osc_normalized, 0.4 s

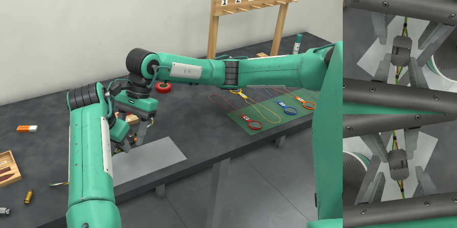R 603 -90 101, 10 38 -92, 98 -22 1, 56. L 613 -50 101, -10 -39 -91, -97 25 0, 32. Camera 297 539 682, 23 -78 -59, -96 -29 1

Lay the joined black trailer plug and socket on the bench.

[-0.006, -0.040, 0.055, 0.000, 0.000, 0.000, -0.02, -0.001, 0.001, -0.026, 0.001, 0.002, -0.028, 0.99]
